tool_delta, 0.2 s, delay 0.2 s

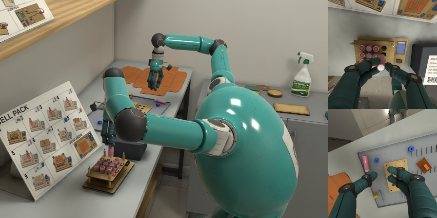R 0 737 1897, -2 100 0, -49 -1 -87, 22, tips 0 -20 145, 12 19 146, -12 19 147. L -148 714 1279, -2 100 -8, 29 8 95, 8, tips 0 13 145, 12 -12 146, -12 -12 146. Base. Camera 858, 2 41 91, 100 -6 0

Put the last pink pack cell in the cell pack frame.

R496434534500500500499i500500500m500500500 L500501512500500500492t500490496i500508497m500508497 B500500500
